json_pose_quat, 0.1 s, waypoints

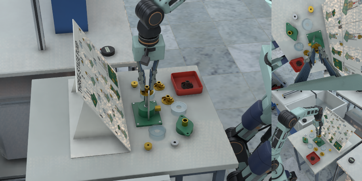R 525 202 138, 2 -9 -100, 98 20 0, 16. Base. Camera 466 1402 1059, 6 -78 -62, -100 -8 0
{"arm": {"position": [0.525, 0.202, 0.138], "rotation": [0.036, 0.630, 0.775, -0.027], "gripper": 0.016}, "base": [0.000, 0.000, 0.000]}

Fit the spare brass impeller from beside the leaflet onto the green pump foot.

{"arm": {"position": [0.525, 0.203, 0.097], "rotation": [0.037, 0.621, 0.782, -0.025], "gripper": 0.007}}
